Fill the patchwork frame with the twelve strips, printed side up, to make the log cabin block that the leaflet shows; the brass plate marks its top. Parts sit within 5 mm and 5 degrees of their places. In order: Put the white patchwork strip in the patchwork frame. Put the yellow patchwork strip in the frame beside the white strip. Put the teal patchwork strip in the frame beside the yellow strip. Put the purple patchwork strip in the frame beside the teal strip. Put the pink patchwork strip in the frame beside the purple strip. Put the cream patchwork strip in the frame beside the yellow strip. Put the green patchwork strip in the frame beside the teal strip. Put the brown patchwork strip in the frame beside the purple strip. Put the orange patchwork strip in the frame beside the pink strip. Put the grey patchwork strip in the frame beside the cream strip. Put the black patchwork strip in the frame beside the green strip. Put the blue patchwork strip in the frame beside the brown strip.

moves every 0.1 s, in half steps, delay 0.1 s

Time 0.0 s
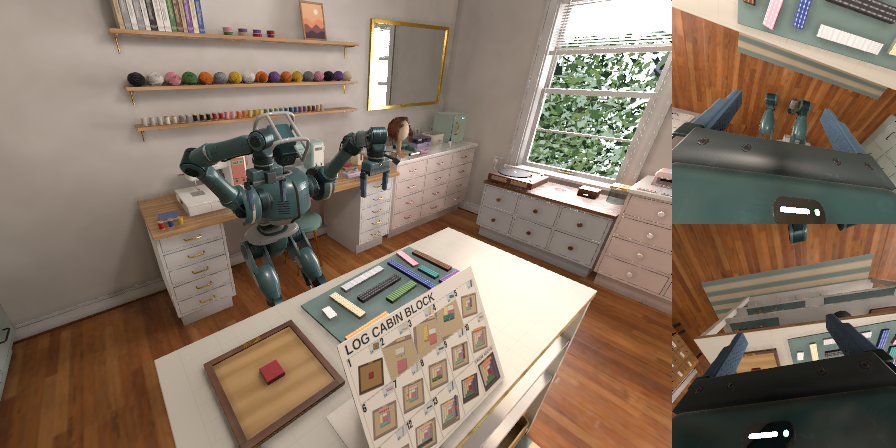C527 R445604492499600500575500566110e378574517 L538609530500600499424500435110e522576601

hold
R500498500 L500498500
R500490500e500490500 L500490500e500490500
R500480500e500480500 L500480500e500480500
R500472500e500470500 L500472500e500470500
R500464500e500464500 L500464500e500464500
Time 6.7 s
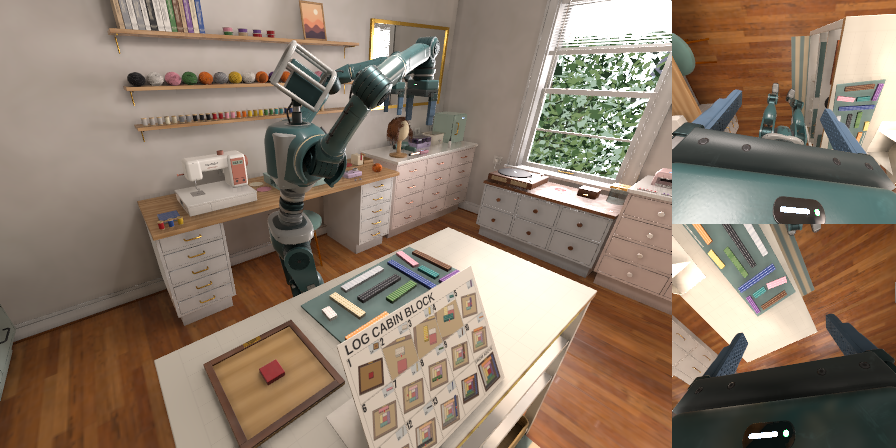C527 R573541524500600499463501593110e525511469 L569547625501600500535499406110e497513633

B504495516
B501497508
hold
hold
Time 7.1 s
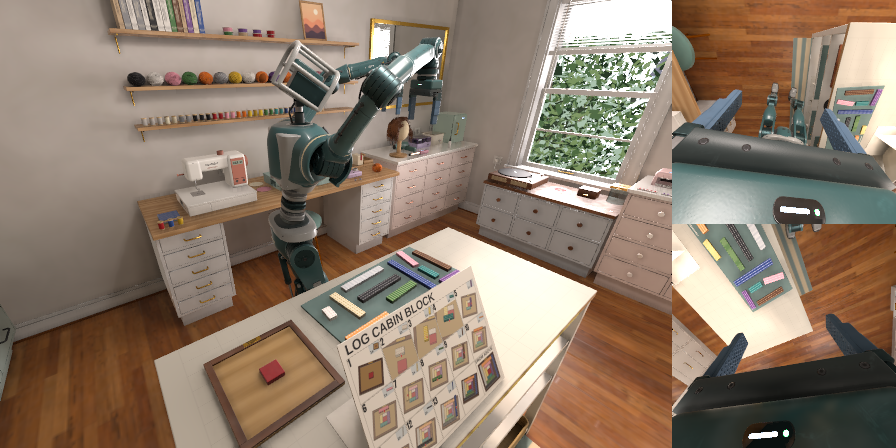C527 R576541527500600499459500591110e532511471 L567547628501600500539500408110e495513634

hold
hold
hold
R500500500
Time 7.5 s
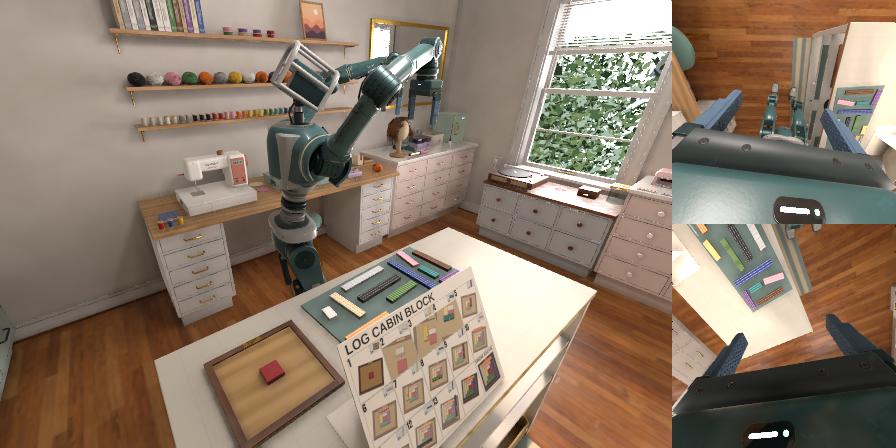C527 R575541527500600500459500591110e532511471 L567546628501600500539500408110e495513634

hold
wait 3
R499498498502502501500
R499496496
R500494494504504499500
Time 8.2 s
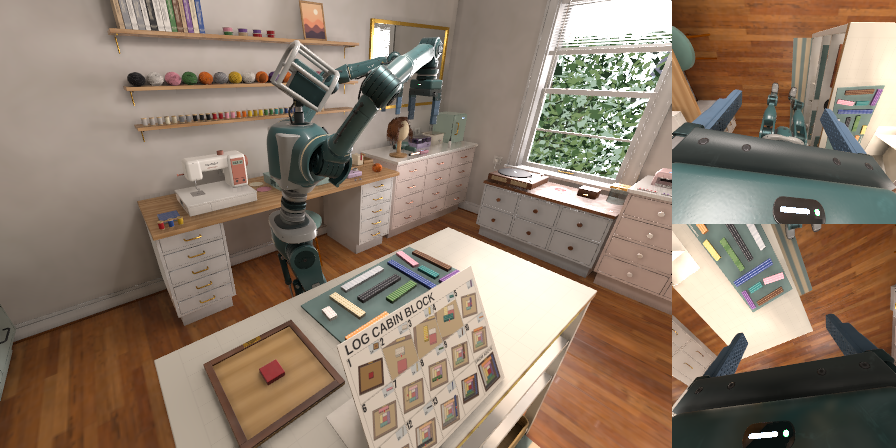C527 R575541527500600500460500592110e532511471 L567547628501600500539500408110e495513634

R498492493506506500500
R496488491508508500500
R497486489510510501500
R497484487512512501500
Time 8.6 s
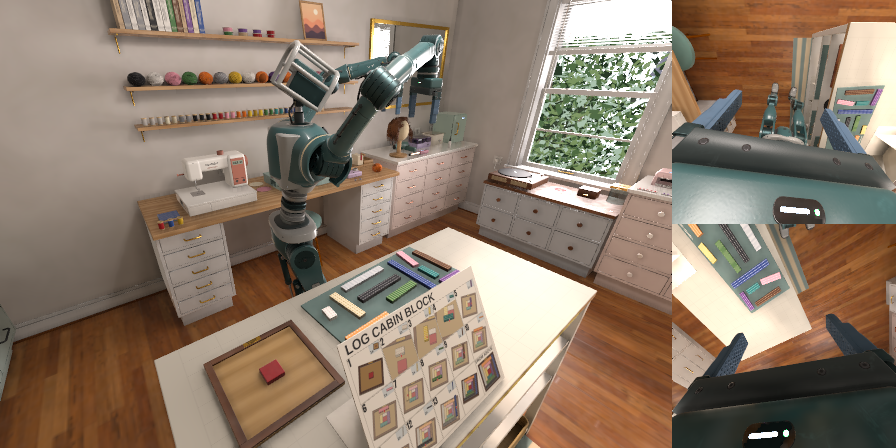C527 R575539525500600505465495593110e530512467 L567546628501600500539500408110e495513634

R496482482514514502500
R495480480516516502500
R493480479518516503500
R494476478519516505500
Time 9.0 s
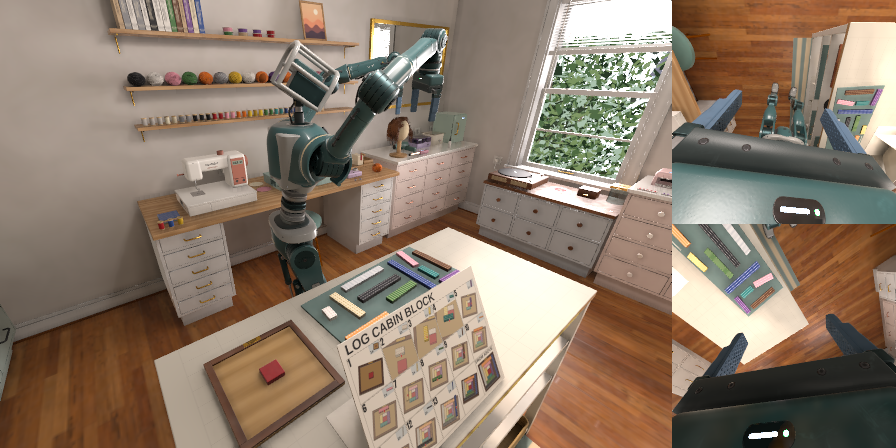C527 R574535522500599516475484596110e528515462 L567546628501600500539500408110e495513634

R492474475521518506500
R491474473523520506500
R489474470525520507500
R490472468527520507500
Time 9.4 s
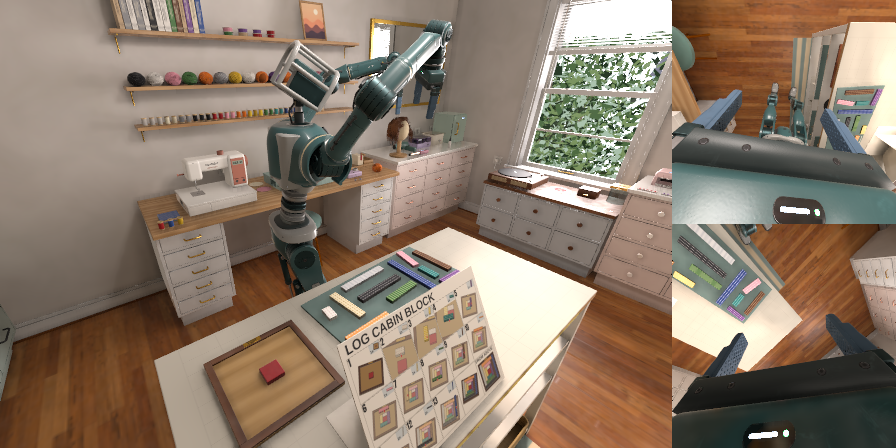C527 R572530517499595530487470595110e526518456 L567547628501600500539500408110e495513634

R489470466528520510500
R485470463530518512500
R484472460532518513500
R484472458534518513500
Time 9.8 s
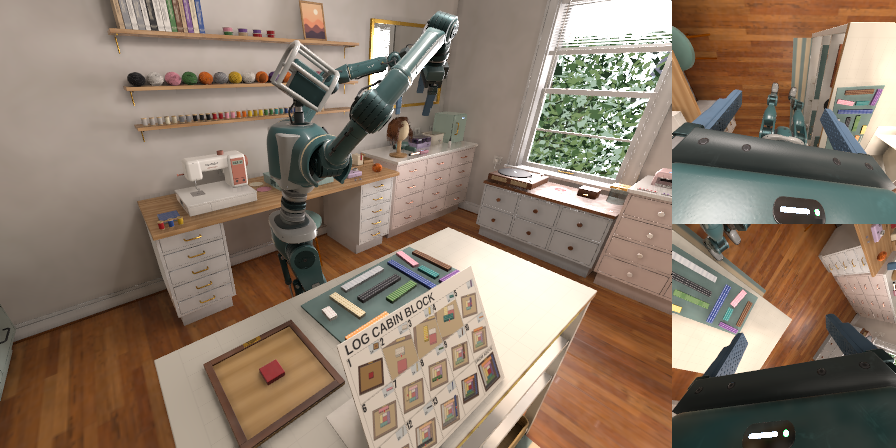C527 R569523508499585552505448585110e523527446 L567547628501600500539500408110e495513634

R483470456535518516500
R482472454536516520500
R480474453538512521500
R480476451539510523500
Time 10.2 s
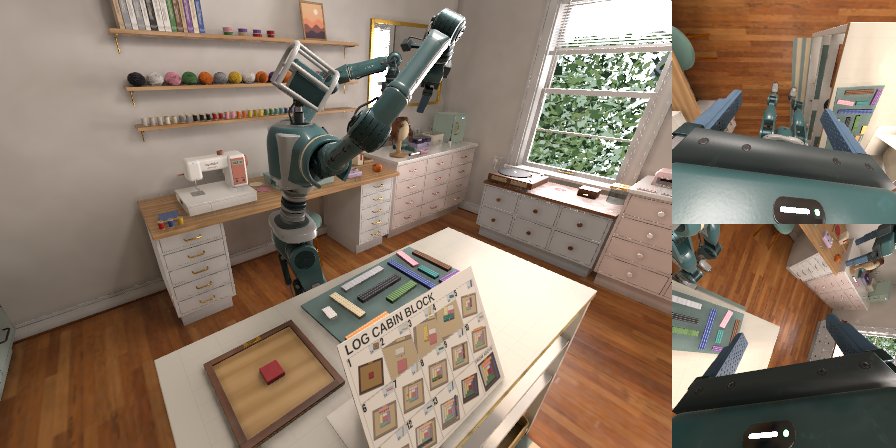C527 R566517500498571571521431569110e522535440 L567546628501600500539500408110e495513634

R479476447539506525500
R480480445539504525500
R478482444540500528500
R478486442542494528500
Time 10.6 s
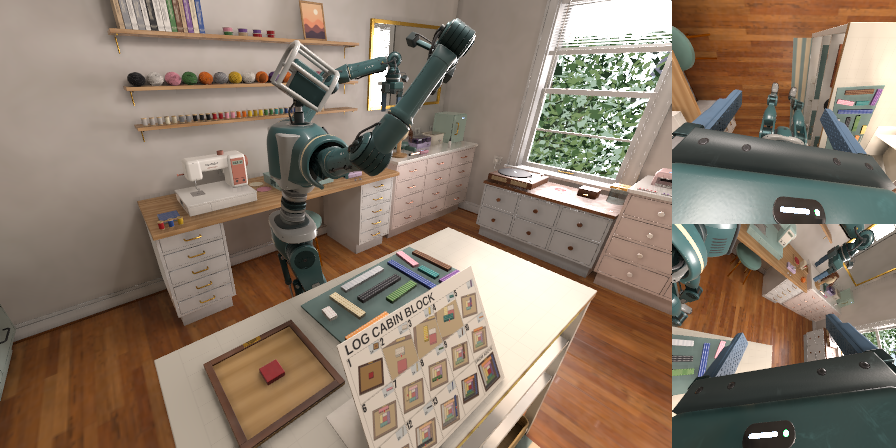C527 R561512487491542590540419542110e523553434 L567546628501600500539500408110e495513634

R481490441542490530500
R483494439539486531500
R483496439539480531500
R485500440537474531500e536570514
